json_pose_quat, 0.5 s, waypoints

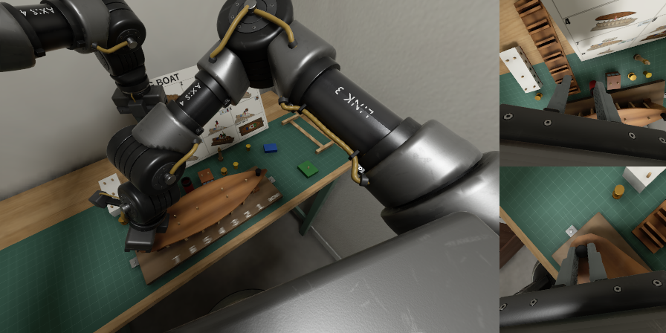R 367 160 105, 11 42 -90, 97 -25 0, 16. L 632 78 197, 0 0 -100, -24 -97 0, 36. Base. Camera 121 -25 599, 58 -20 -79, -33 -94 0
{"right": {"position": [0.367, 0.160, 0.105], "rotation": [0.135, -0.772, -0.596, -0.176], "gripper": 0.016}, "left": {"position": [0.632, 0.078, 0.197], "rotation": [0.001, 0.992, -0.122, 0.002], "gripper": 0.036}, "base": [0.000, 0.000, 0.000]}

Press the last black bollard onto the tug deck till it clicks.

{"right": {"position": [0.367, 0.160, 0.092], "rotation": [0.134, -0.772, -0.596, -0.176], "gripper": 0.000}}
